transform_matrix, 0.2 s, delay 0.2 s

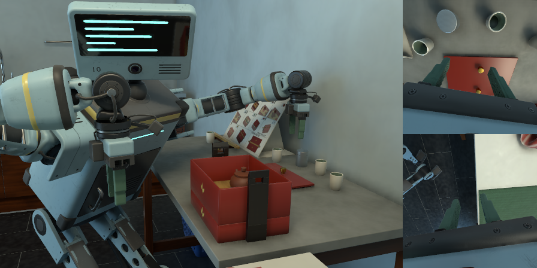R 411 -337 191, 1 0 -100, 88 -48 1, 41. L 444 572 157, 0 -1 -100, 68 -73 0, 76. Base. Camera 955 -837 479, -55 81 -22, 83 56 1
right matrix: 0.479 0.878 0.012 0.411 0.878 -0.479 0.001 -0.337 0.007 0.010 -1.000 0.191; gripper: 0.041
left matrix: 0.731 0.682 -0.001 0.444 0.682 -0.731 -0.008 0.572 -0.006 0.005 -1.000 0.157; gripper: 0.076
base: 0.000 0.000 0.000

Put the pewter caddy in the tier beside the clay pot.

right matrix: 0.479 0.878 0.012 0.411 0.878 -0.479 0.001 -0.337 0.006 0.010 -1.000 0.191
left matrix: 0.731 0.683 -0.001 0.434 0.683 -0.731 -0.003 0.646 -0.003 0.002 -1.000 0.130
